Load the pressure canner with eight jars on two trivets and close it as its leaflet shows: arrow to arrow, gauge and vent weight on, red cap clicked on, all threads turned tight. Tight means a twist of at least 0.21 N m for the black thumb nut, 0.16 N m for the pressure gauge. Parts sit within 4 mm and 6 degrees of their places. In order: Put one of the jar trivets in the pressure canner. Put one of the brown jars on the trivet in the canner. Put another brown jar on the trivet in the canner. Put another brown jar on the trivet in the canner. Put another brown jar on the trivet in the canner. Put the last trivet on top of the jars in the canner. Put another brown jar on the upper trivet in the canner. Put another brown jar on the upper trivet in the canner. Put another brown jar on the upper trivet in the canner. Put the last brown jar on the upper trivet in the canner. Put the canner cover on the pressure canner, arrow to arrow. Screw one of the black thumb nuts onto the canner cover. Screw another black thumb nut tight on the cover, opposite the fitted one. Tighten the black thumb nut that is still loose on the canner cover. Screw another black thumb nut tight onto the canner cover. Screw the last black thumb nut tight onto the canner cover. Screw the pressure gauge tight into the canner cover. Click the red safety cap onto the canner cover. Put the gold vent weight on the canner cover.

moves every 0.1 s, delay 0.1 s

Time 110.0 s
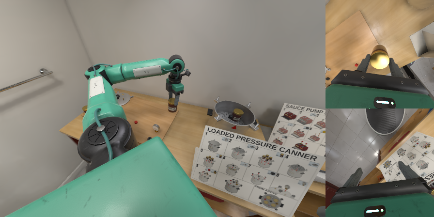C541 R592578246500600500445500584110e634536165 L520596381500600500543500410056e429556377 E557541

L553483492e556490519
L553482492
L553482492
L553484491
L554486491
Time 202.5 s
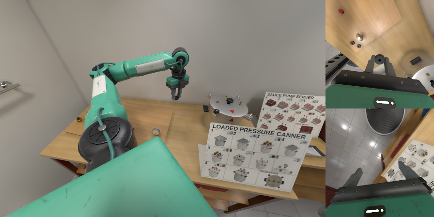C541 R593577246501600500445500584110e638536164 L519590380500600500586500551028e432556376 E557541

B536465514
B541460516
B545456518
B547454519
L499498499 B548453520
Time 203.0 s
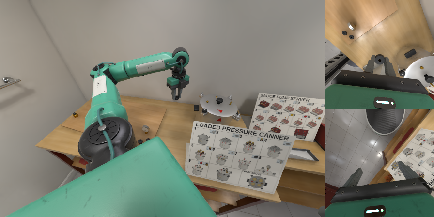C541 R592577246500600500445500584110e638536165 L518590380500600500586500551028e431556376 E557541

B547454519
B544457518
B539462516
B533468513
B526475510
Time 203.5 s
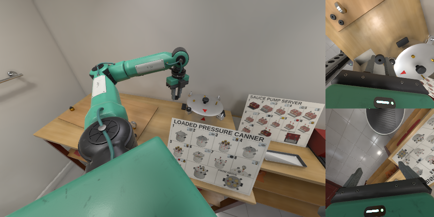C541 R591577246500600500445500584110e635536165 L517590380499600500586500551028e428556376 E557541

B517482507
B508491504
hold
hold
hold
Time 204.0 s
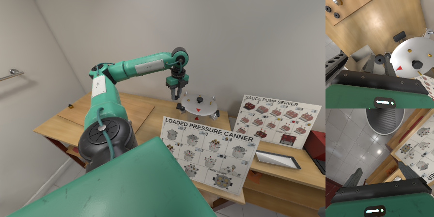C541 R592577246500600500445500584110e634536165 L518589380500600500586500551028e428556377 E557541

hold
hold
hold
hold
hold
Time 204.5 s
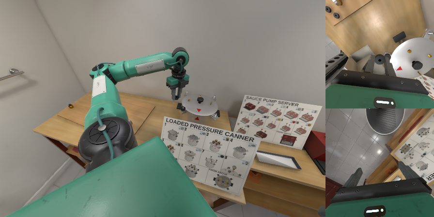C541 R592577246500600500445500584110e634536165 L518590380500600500586500551028e428556377 E557541

hold
hold
L501493499
L503488500
L513486504500497500500
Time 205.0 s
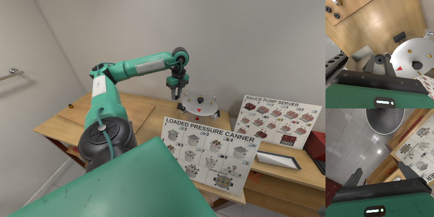C541 R592577246500600500445500584110e634536165 L518588380500600500586500551028e429556377 E557541

L526488509500493500500
L540495514500489500500
L547503517501486500500
L550507517501485500500
L549506517501486500500
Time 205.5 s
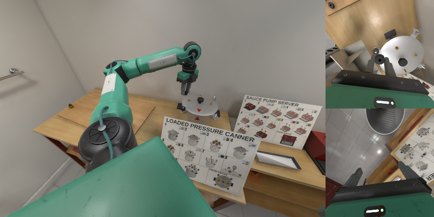C541 R592577246500600500445500584110e634536165 L539586389499600500574501568028e449556384 E557541

Re500500500 L550506518501485499500e549498507
L550506518501485499500
L550506518501485499500
L550507518500485499500
L550507519501485499500
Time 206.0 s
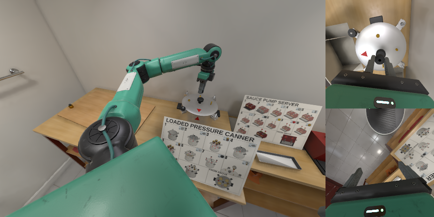C541 R592577246500600500445500584110e634536165 L565590399500600499553501585028e475556386 E557541

L550507519501486500500
L550506518501486500500
L548507518501485499500
L540513515501486499500
L529519511501489499500
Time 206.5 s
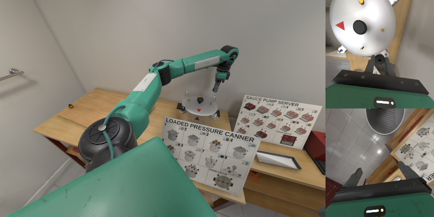C541 R591577246500600500445500584110e633535165 L588594408500600499531501595028e503556380 E557541

L515518506501492499500
L504514502501495500500
L498507500501498500500
hold
hold
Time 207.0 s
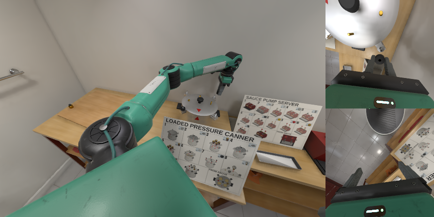C541 R591577246500600500445500584110e633535165 L594602411500600500521500598028e507558378 E557541

hold
L495501500
L490502501
L488504502
L489505502
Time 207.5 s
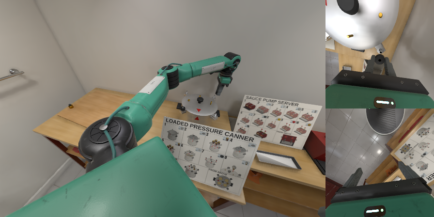C541 R591577246500600500445500584110e633536165 L591603411500600500521500598028e504559380 E557541

L494506501
L498506499
hold
L499500499
hold
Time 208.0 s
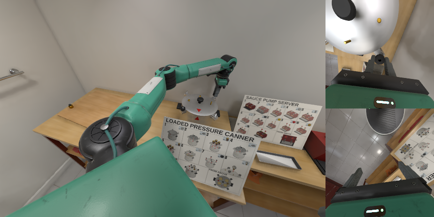C541 R591577246500600500445500584110e633536165 L590606412500600500522500598028e502560380 E557541

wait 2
L499503499
L499506499
L499508499
L500507499500502500500
L499505498500514500500
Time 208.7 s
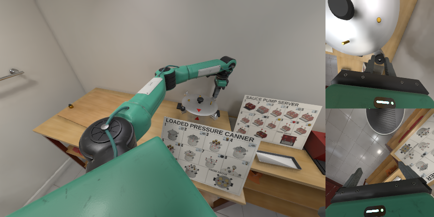C541 R591577246500600500445500584110e633536165 L590609412500600500522500598028e502561380 E557541

L500502499500529499500
L500502499500545500500
L500502499500555500500
L500502498500560499500
L500502498500561499500
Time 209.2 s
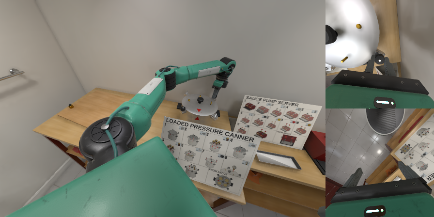C541 R592577246500600500445500584110e634536165 L590609412500600500580500560028e502561380 E557541

L499502498500562499500
L499502498500562499500e501496500
L499502499500562499500
L499502499500562499500
L500502499500562499500
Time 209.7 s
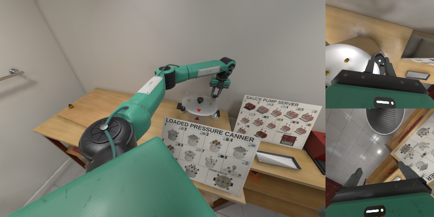C541 R592577246500600500445500584110e634536165 L590609412500600500589500454028e502559381 E557541

L500502499500561499500
L500502499500562499500
L499502499500562500500
L499502499500562500500
L499502499500562500500
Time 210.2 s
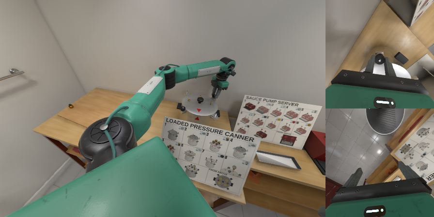C541 R592577246500600500445500584110e634536165 L590609412500600500498500400028e502559381 E557541

L499502499500562499500
L500502499500562499500
L500502499500562500500
L500502499500561500500
L500502499500561499500
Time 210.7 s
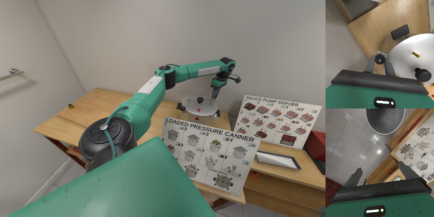C541 R592577246500600500445500584110e634536165 L590609412500600500409500458028e502559380 E557541

L500502499500562499500
L500502499500562499500
L500502499500558499500
L500502499500544499500
L500502499500526499500
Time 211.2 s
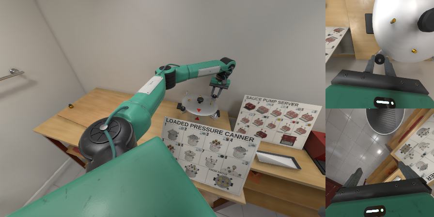C541 R592577246500600500445500584110e634536165 L590609412500600500423500564028e502559381 E557541

L500502499500512500500
L500502499500504500500
hold
hold
L500502499500500500510
L500502499500500500509
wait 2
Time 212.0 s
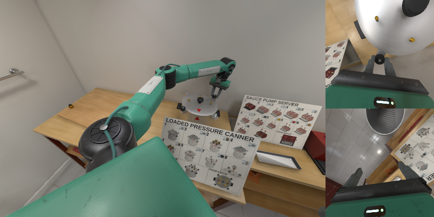C541 R592577246500600500445500584110e634536165 L590609412500600500430499572028e502559380 E557541

hold
hold
L499498498500492499500
L498497498500479499500
L498498499500464500500
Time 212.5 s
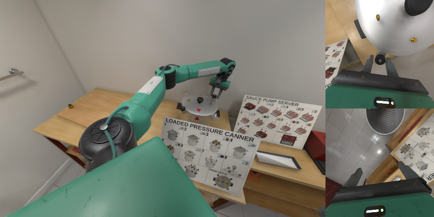C541 R591577246500600500445500584110e633535165 L590610412500600500421500561037e501559380 E557541

L499499499500452500500
L500499499500446500500
L499499499500445500500e503499499
L499498499500444500500
L499498499500443500500
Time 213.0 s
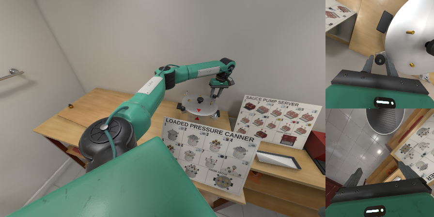C541 R591577246500600500445500584110e633535165 L589610412500600500402500481037e501559380 E557541

L499499498499443500500
L499499498499444500500
L499498499500445500500
L499498499500444500500
L499499498500443500500
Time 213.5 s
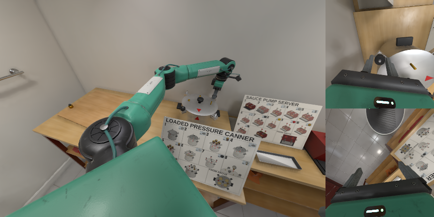C541 R591577246500600500445500584110e633535165 L590609412500600500466500406037e501560380 E557541

L499499498500444501500
L499499499500444501500
L499498499500444500500
L499498499500443500500
L500498499500444500500e505497499
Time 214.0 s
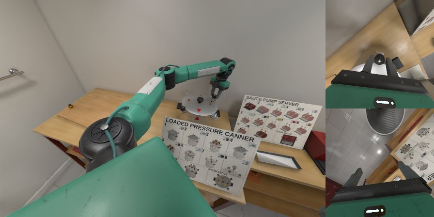C541 R591577246500600500445500584110e633535165 L589609412500600500571500430037e501560380 E557541

L500499499500443500500
L499498499500444500500
L499498499500444501500
L499499499500444501500
L500499498500444500500
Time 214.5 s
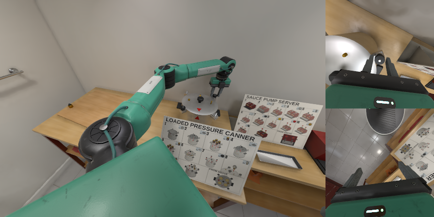C541 R591576246500600500445500584110e633535165 L590608412500600500599500515037e502559380 E557541

L500499499500444500500
L499499499500444500500
L499499499500443500500
L499499499500452500500
L499498499500468500500
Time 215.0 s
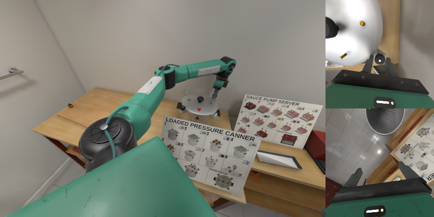C541 R591576246500600500445500584110e633535165 L590608412500600500533500594037e502560380 E557541

L499498499500483500485
L499498499500493500500
hold
hold
L499499499500508500492
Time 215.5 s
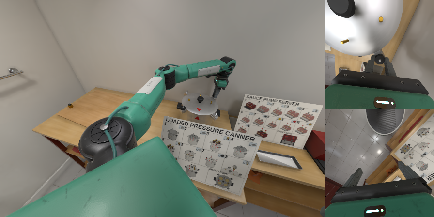C541 R591576246500600500445500584110e633535165 L590608412500600501518499598029e502560380 E557541

L499499499500522500500
L499499499500536500500
L499499499500547500500
L499499499500554500500
L499499499500557500500
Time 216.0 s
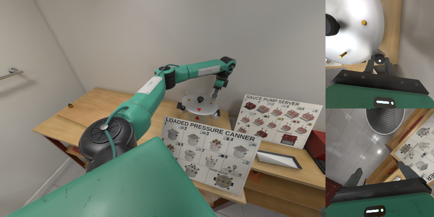C541 R591576246500600500445500584110e633535165 L590608412500600500576500565029e502559380 E557541

L499499499500556500500
L499499499500556500500
L499499499500556499500
L499499499500557499500
L499499499500556499500
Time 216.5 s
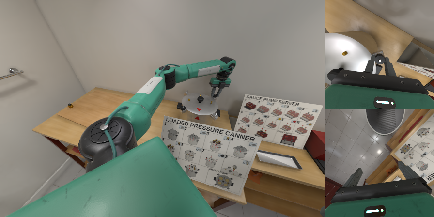C541 R591576246500600500445500584110e633535165 L589608412500600500598500478029e502559380 E557541

L500499499500556499500
L500499499500557499500
L500499499500557499500
L500499499500556499500e503497499
L500499499500556499500
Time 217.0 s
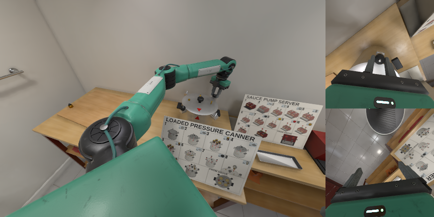C541 R592576246500600500445500584110e634535165 L589608412499600500532500405029e502559380 E557541

L500499499500557499500
L500499499500557499500
L500499499500556499500
L500499499500556499500
L500499498500556500500
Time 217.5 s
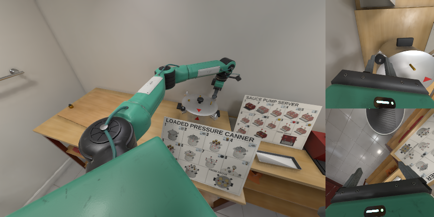C541 R592577246500600500445500584110e634536165 L589609412500600501435500424029e502559380 E557541

L500499498500557500500
L500499498500556499500
L500499498500556499500
L500499498500556500500
L500499498500557499500
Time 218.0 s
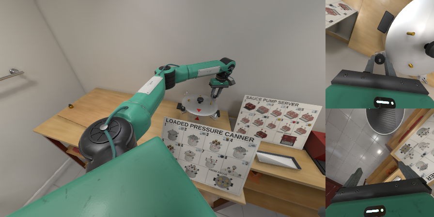C541 R591577246500600500445500584110e633536165 L589609412500600500401500517029e502559380 E557541

L500499498500548499500
L500499498500532500500
L500499498500517500500
L499499498500507500500
hold
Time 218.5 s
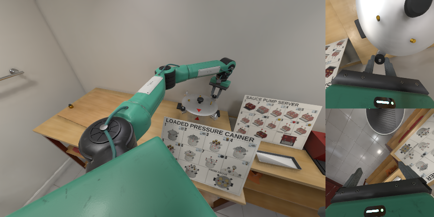C541 R591577246500600500445500584110e634536165 L590609412500600501430499571029e502559380 E557541

hold
hold
L499499498500499500510
L499499498500500500508
hold
hold
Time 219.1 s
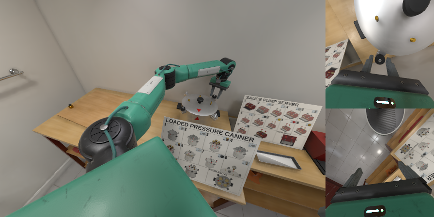C541 R591577246500600500445500584110e633536165 L590609412500600500431499572037e502559380 E557541

L499499500500491500500
L499499500500478500500
L499499499500464500500
L499499498500452500500
L499498499500445500500
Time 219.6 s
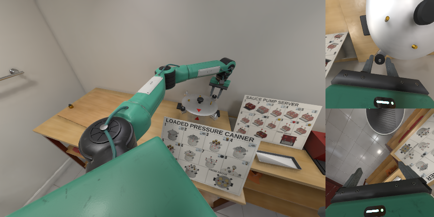C541 R591577246500600500445500584110e633536165 L590610412500600500409499541037e502559380 E557541

L499498499500444500500e504498499
L499499499500444500500
L499499499500444500500
L499499499500444500500
L499499498500444500500
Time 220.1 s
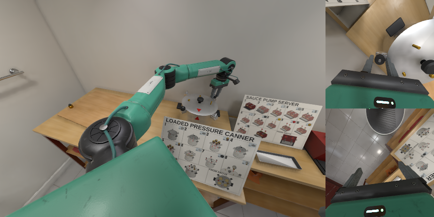C541 R591577246500600500445500584110e633535165 L589609412500600500418500443037e502559380 E557541

L499499498500444500500
L499499499500444500500
L499498499500444500500
L499498498500443500500
L500499498500444500500
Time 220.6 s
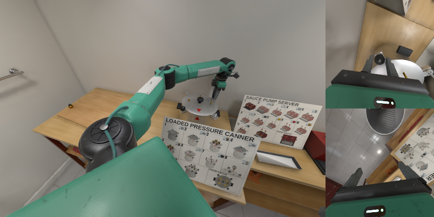C541 R591577246500600500445500584110e633535165 L589609412500600500517500402037e501560380 E557541

L500499499500444500500
L499499499500443500500
L499498499500444500500
L499498499500444501500
L500499499500444501500
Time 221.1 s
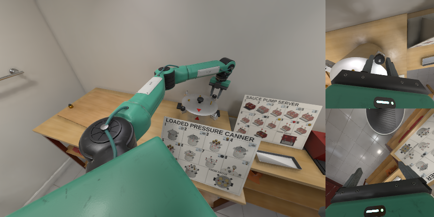C541 R591577246500600500445500584110e633535165 L589609412500600500589500455037e502560380 E557541

L500499499500444500500
L500499499500443500500e502499498
L499499499500444500500
L499499499500444500500
L499500499500444500500
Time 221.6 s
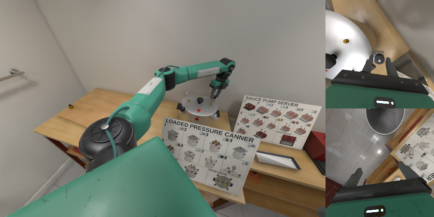C541 R591578246500600500445500584110e634536165 L590610412500600500585500553037e502562380 E557541

L499499499500443500500
L499498499499452500500
L499498499499468500500
L500498499500483500485
hold
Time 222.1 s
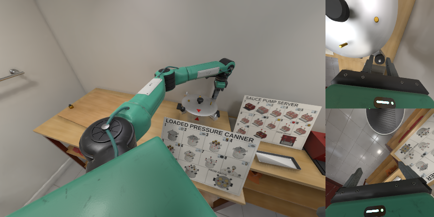C541 R591578246500600500445500584110e634536165 L590610412500600500520500598037e502562380 E557541

hold
hold
L499499499500508500492
L499499499500522500500
L499499499500536500500
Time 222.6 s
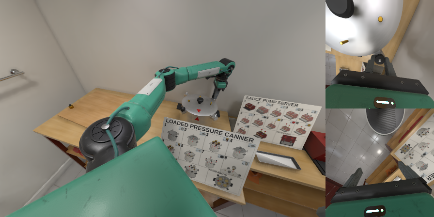C541 R591578246500600500445500584110e634536165 L590610412500600500531500595029e502562380 E557541

L499499499500548500500
L499499499501554500500
L499499499501556499500
L499499499500557499500
L499499499500556499500
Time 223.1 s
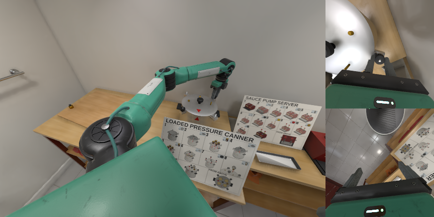C541 R591578246500600500445500584110e634536165 L589610412500600500592500538029e502562380 E557541

L500499499501556499500
L500499499501556499500
L500499499500556499500
L500499499500556499500
L500499499500556499500
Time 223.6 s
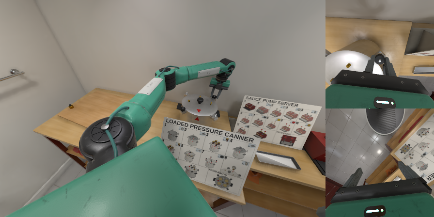C541 R592578246500600500445500584110e634536165 L589610412499600500581501441029e502561380 E557541

L500499499500557499500
L500499499500557499500
L500499499499557499500
L500499499499556499500
L500499499499556499500
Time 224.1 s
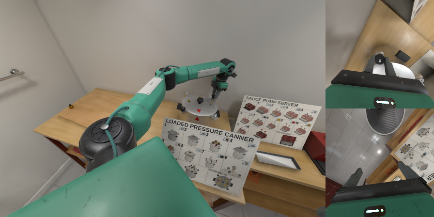C541 R592578246500600500445500584110e634536165 L589610412499600501490501400029e502561380 E557541

L500499499499556499500
L500499498499556499500
L500499498500556499500
L500499498500557499500
L500499498500556500500
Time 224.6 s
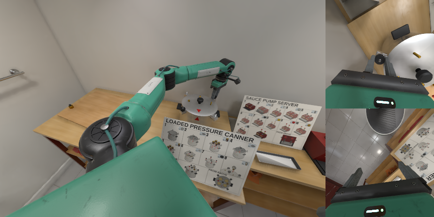C541 R592578246500600500445500584110e634536165 L589611412500600500410500457029e502560380 E557541

L500499498500556500500
L500499498500557499500
L500499498500557499500
L500499498500547499500
L500499498500532499500
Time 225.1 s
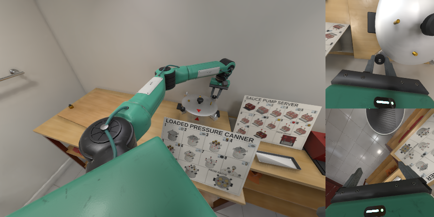C541 R591578246500600500445500584110e634536165 L590611412500600500416500554029e502560380 E557541

L500499498500517499500
L500499498500507500500
hold
hold
L499499498500499500510
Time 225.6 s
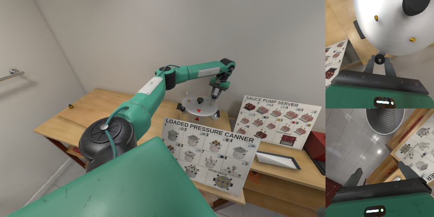C541 R591578246500600500445500584110e634536165 L590611412500600500431499572029e502560380 E557541

L499499498500499500508
hold
hold
L499499500500497499500
L499499500500486500500
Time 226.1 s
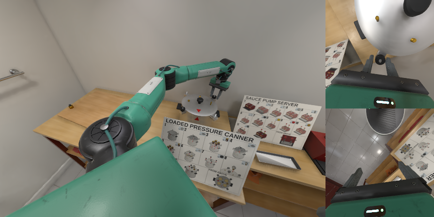C541 R591578246500600500445500584110e634536165 L590611412500600500430500571037e502560380 E557541

L499499499500471500500e504498499
L499498498500457500500
L499498499500449500500
L499499499500445500500
L499500499500444500500
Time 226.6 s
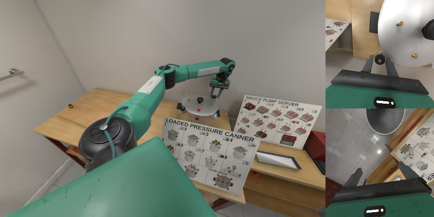C541 R591577246500600500445500584110e633535165 L590610412500600500400500501037e502559380 E557541

L499499499500444500500
L499498499500444500500
L499498498500444500500
L499499498500444500500
L499499499500443500500
